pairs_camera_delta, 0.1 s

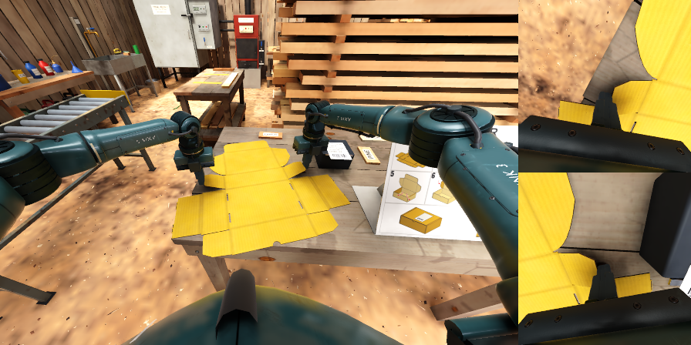R 179 -28 665, 0 75 66, 98 -14 17, 0. L -200 28 601, -1 75 66, 98 -13 17, 0. Base. Camera 450, 0 -75 -66

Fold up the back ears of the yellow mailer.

R: position x=-13 y=-11 z=-13 rotation rx=-0.1 ry=-0.3 rz=+0.2 | L: position x=+13 y=-15 z=-10 rotation rx=+0.0 ry=+0.3 rz=-0.4 grip=+1 | base forward=+0 left=+0 turn_left=+0.0
